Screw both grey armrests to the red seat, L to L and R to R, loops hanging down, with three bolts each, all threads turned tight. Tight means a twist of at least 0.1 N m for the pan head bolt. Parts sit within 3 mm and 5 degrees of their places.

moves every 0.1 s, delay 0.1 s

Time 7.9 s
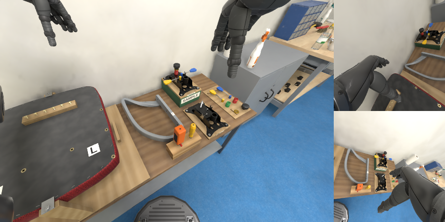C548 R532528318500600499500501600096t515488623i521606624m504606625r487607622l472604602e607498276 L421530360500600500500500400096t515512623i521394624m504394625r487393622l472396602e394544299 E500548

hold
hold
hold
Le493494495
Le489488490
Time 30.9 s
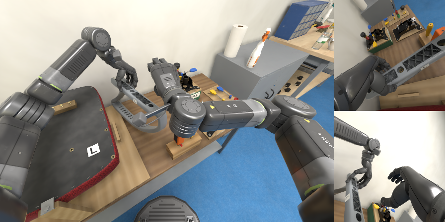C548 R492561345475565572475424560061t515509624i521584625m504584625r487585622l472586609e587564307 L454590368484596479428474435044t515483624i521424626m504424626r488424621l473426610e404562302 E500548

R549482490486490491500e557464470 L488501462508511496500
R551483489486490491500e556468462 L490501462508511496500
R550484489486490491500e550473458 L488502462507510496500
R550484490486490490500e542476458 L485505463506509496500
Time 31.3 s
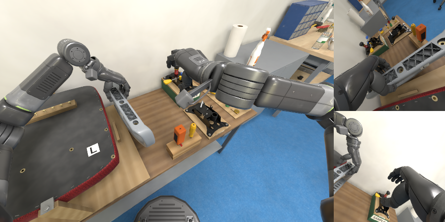C548 R511554340476581554456441568061t515509624i521584625m504584625r487585622l472586609e610550296 L447591353488599494417486446044t514483624i521424626m504424626r487424621l473427610e388567288 E500548

R550484490486490490500 L482508466505507496500
R549484490486490491500 L478511472504505497500
R549484490486490491500 L476512478
R549485490485490490500 L479512485
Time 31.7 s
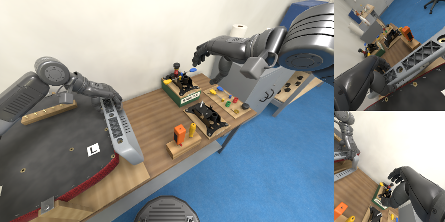C548 R532547336482592534440462570061t515509624i521584625m504584625r487585622l472586609e625541279 L440595340492600503411494454044t514483624i521425626m504424626r487424622l473427610e376568272 E500548

R549485490485490490500 L484508490
R548485490486489490500 L492503495
R548485490487489491500
R539488491489491492500e500491498
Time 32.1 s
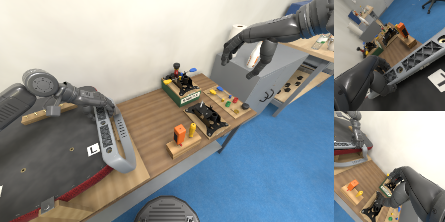C548 R553541332491599513426485566061t515509624i521584625m504584625r487585622l472586609e629539272 L433600336493600503411495455044t514484624i521425626m504424626r487424621l473427610e371567263 E500548

R527492494491494494500
R514495496495497496500
hold
R500499498
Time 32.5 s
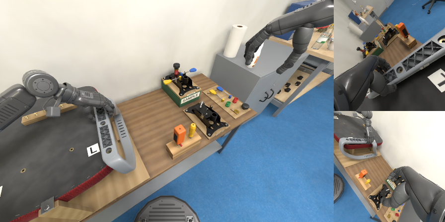C548 R565538329499600500420499559061t515509624i521584625m504584625r487585622l472587609e628536272 L433601336493600503411495455044t514483624i521425626m504424626r487424621l473427610e371567263 E500548

hold
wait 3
R499500499
R499501499
hold
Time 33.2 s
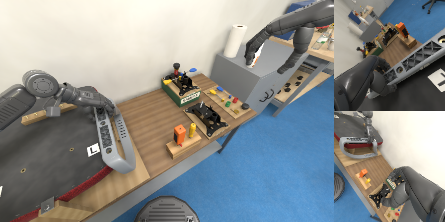C548 R565538329499600500420500559061t515509624i521584625m504584625r487585622l472587609e628536272 L433601336493600503411495455044t514483624i521425626m504424626r487424621l473427610e371567263 E500548

hold
hold
L499500498
L498503498t503467491m500511497l500501500
L498505498
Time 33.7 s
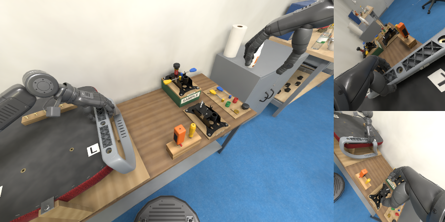C548 R565538329499600500420500559061t515509624i521584625m504584625r487585622l472587609e628536272 L433601336493600503411495455044t514483624i521425626m504424626r487424621l473427610e371567263 E500548

L498505498500499501500
L499502498
hold
hold
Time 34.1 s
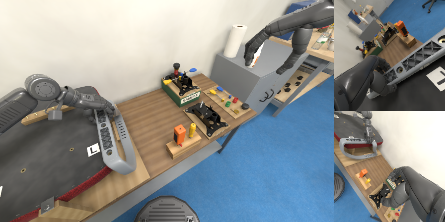C548 R565538329499600500420500559061t515509624i521584625m504584625r487585622l472587609e628536272 L432604335493600503411495454044t514484624i521425626m504424626r487424621l473428610e371567262 E500548

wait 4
L499499499
L499500499
L500502499
L500502499
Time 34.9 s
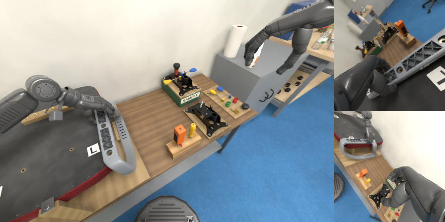C548 R565538329499600500420500559061t515509624i521584625m504584625r487585622l472587609e628536272 L432605335493600503411495454044t514484624i521425626m504424626r487424621l473428610e371567262 E500548

L500503498
L499503499
L499503499
L499503500
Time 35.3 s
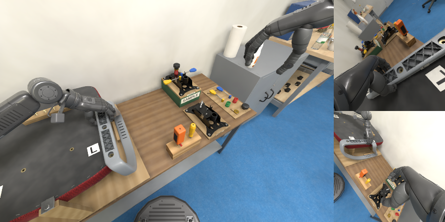C548 R565538329499600500420499559061t515509624i521584625m504584625r487585622l472587609e628536272 L432606336493600504411495454044t514484624i521425625m504424625r487425621l473428610e371568262 E500548

L500504500
L500505499
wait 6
Lt503466491i500518496m501510497r500503500l500501500
hold
hold
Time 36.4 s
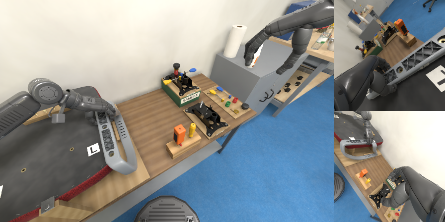C548 R565538329499600500420499559061t515509624i521584625m504584625r487585622l472587609e628536272 L432607336493600504411496454044t515484624i521425625m504425625r487424621l473429610e370568262 E500548

L500500500500500500500
hold
L500500500
hold
Lt502470493i500516497m500509498l500501500
L500502499t501486498i500507499m500504499r500502500
L499504498499500501500t500501500i500499500m500499500r500499500l500499500
L499504498l500498500
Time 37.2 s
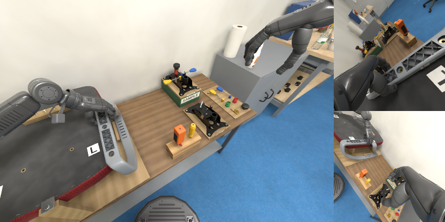C548 R565538329499600500420499559061t515509624i521584625m504584625r487585622l472587609e628536272 L432607336493600505411496454045t515485624i521425625m504424625r487424621l473429610e370568262 E500548

Lt500501500i500498500m500498500r500498500l500497500
Lt500501500i500498500m500498500r500497500l500497500
L500501499t500503500i500496500m500496500r500496500l500495500
Lt500505500i500495500m500495500r500496500l500492500
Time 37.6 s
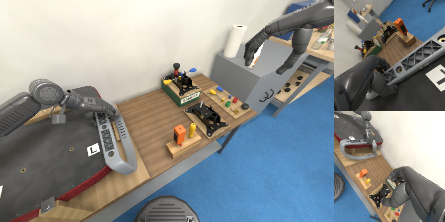C548 R565538329499600500420500559061t515509624i521584625m504584625r487585622l472587609e628536272 L432608335492600504411495454050t515487624i521422625m504422625r487422621l473426610e371568262 E500548

Lt501503500i500497500m500497500l500490499
Lm500499500l500493500
Lt501500500
Lt501499500
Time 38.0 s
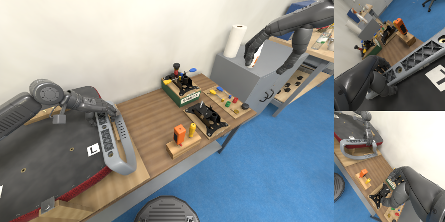C548 R565538329499600500420500559061t515509624i521584625m504584625r487585622l472587609e628536272 L432608335492600503411495454056t515489624i521418625m504418625r487419621l473415609e371568262 E500548

Ll500501500
hold
Lt501498500
L500495500
L500488500
L500479500500499500500t500499500
L501472500500499499500
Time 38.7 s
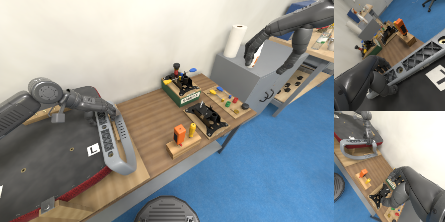C548 R565538329499600500420500559061t515509624i521584625m504584625r487585622l472587609e628536272 L432606335492600503411495454054t515488624i521418625m504418625r487419621l473416609e371568262 E500548

L506470503499495497500
L512469508498489494500
L517475512498483491500
L520481514497480490500
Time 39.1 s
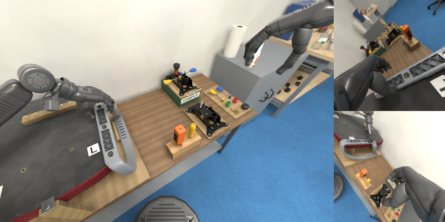C548 R565538329499600500420500559061t515509624i521584625m504584625r487585622l472587609e628536272 L434594337497600502415498447054t515488624i521418625m504418625r487419621l473416609e372566265 E500548

L522486514497480489500
L522486514497480489500
L521487514497479489500
L521487514497479489500
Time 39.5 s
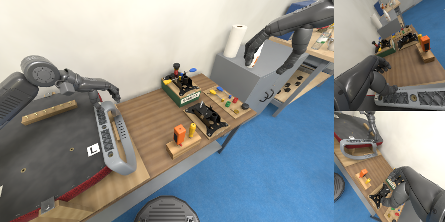C548 R565538329499600500420500559061t515509624i521584625m504584625r487585622l472587609e628536272 L444587343512599498434507425054t515488624i521418625m504418625r487419621l473416609e375568271 E500548

L521487513498479488500
L521487513498479488500
L521487513497479489500
L522487513497479489500
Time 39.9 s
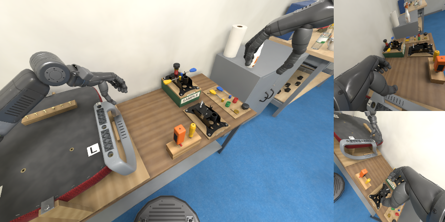C548 R565538329499600500420500559061t515509624i521584625m504584625r487585622l472587609e628536272 L453582349529596501462512408054t515488624i521418625m504418625r487419621l473416609e378570276 E500548

L522487513497479489500
L521487513497480489500
L521487513497479489500
L522487512497479489500
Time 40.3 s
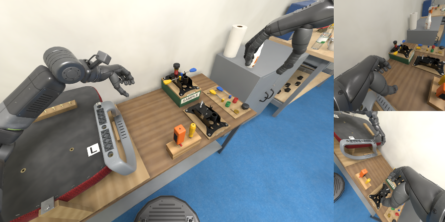C548 R565538329499600500420500559061t515509624i521584625m504584625r487585622l472587609e628536272 L463576355543590507493511401054t515488624i521418625m504418625r487419621l473416609e385572284 E500548

L522487512497479488500
L522487512497479488500
L521487512497479489500e526499522
L522487512497479489500
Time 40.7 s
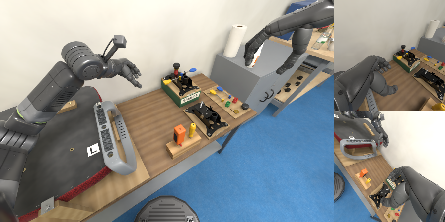C548 R565538329499600500420500559061t515509624i521584625m504584625r487585622l472587609e628536272 L473571362554582518525505403054t515488624i521418625m504418625r487419621l473416609e395575293 E500548

L522486512497479489500
L523487512497480489500
L522487511497480489500
L522487511497479489500
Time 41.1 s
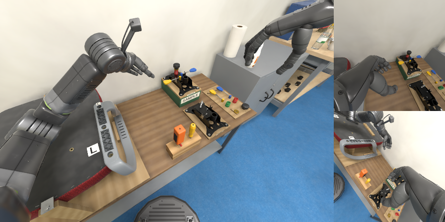C548 R565538329499600500420500559061t515509624i521584625m504584625r487585622l472587609e628536272 L483566368559574532552494415054t515487624i521418625m504418625r487419621l473416609e409574303 E500548

L518489509498482491500
L514492507499487493500
L507494504499492496500
hold
